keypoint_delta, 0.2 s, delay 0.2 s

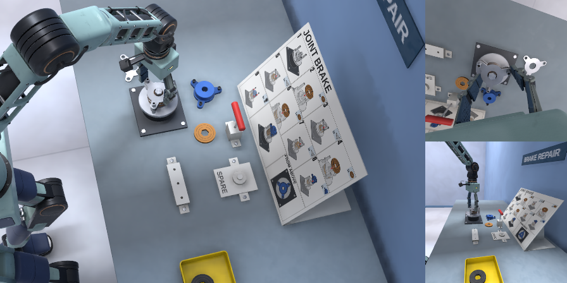R -12 1460 848, 0 100 1, -71 0 70, 79. Base. Camera 2384, 8 90 43, 100 -9 0

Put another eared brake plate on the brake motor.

R500501500509500492491500508 B500500500
